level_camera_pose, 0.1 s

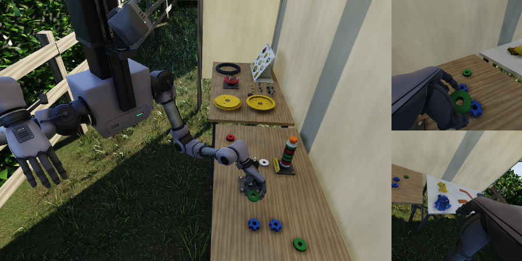R -398 474 443, 0 100 0, 70 0 -71, 96, tips 15 -12 123, 26 105 124, 5 106 125, -16 106 122, -40 102 103. L 266 891 654, -12 89 -44, -98 -4 19, 33, tips 15 -13 124, 23 -77 126, 5 -44 63, -12 -42 56, -28 -40 51. Base. Camera 1867, 0 62 79, 100 0 0
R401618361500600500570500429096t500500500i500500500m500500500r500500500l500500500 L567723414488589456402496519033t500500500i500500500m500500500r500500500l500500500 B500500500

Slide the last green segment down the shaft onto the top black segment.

L567714425490589456401496514017t502481497i499518496l500501501
